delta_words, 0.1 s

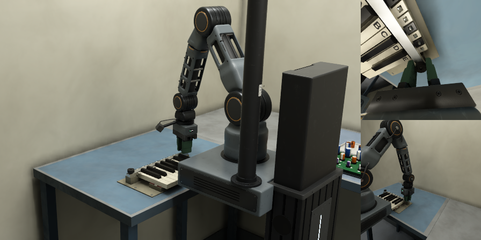R 28 679 1786, 0 100 0, -50 0 87, 24. Base. Camera 735, 1 30 95, 100 -2 0

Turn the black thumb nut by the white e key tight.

R right 0 cw 28 close 6 B500500500
